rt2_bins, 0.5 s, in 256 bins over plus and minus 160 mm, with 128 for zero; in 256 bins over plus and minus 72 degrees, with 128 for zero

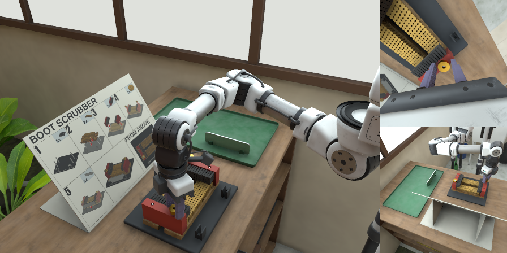R 569 288 106, 0 1 -100, -92 40 0, 36. Base. Camera 203 733 729, 48 -68 -55, -82 -57 -2

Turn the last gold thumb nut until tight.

0 128 128 128 127 129 108 255 128 128 128
